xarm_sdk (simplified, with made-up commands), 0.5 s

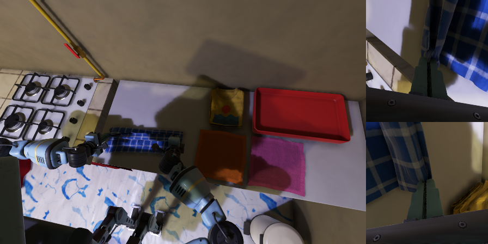R 573 -310 77, 67 4 -74, 74 3 67, 2. L 539 86 72, 66 3 -75, -75 -3 -66, 3. Base. Camera 370 -456 898, 33 15 -93, 16 -98 -11
right.set_servo_cartesian([573.4, -309.7, 76.9, 137.9, -0.4, 93.1])
right.set_gripper_position(15)
left.set_servo_cartesian([539.5, 86.3, 71.7, -138.4, -0.2, -87.6])
left.set_gripper_position(20)
base.move(0.0, 0.0, 0.0)

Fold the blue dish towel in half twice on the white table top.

right.set_servo_cartesian([570.9, -309.3, 73.6, 129.4, -0.5, 93.2])
right.set_gripper_position(24)
left.set_servo_cartesian([534.9, 86.1, 70.3, -129.8, -0.1, -87.6])
left.set_gripper_position(27)
base.move(0.1, -0.1, 0.0)
